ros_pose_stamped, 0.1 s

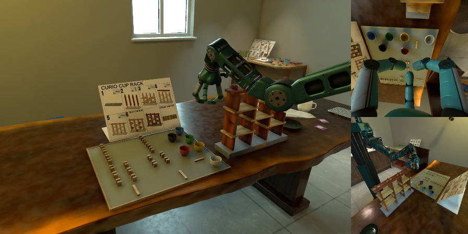R 642 -208 269, 10 0 -100, -41 91 -4, 17, tips 0 -17 137, 14 8 137, -14 8 136. Base. Camera 385 703 605, 36 -84 -39, -92 -40 2
pose: {position: {x: 0.6420, y: -0.2085, z: 0.2691}, orientation: {x: -0.212, y: 0.976, z: -0.012, w: 0.047}}
gripper: {position: 0.0168}
thumb: {thumb_x: 0.0000, thumb_y: -0.0171, thumb_z: 0.1368}
index: {index_x: 0.0143, index_y: 0.0082, index_z: 0.1366}
middle: {middle_x: -0.0142, middle_y: 0.0082, middle_z: 0.1364}
base: {forward: 0.0000, left: 0.0000, turn_left: 0.000}

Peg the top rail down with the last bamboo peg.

pose: {position: {x: 0.6433, y: -0.1739, z: 0.2249}, orientation: {x: -0.220, y: 0.975, z: -0.008, w: 0.038}}
gripper: {position: 0.0172}
thumb: {thumb_x: 0.0000, thumb_y: -0.0168, thumb_z: 0.1371}
index: {index_x: 0.0144, index_y: 0.0087, index_z: 0.1368}
middle: {middle_x: -0.0148, middle_y: 0.0080, middle_z: 0.1366}
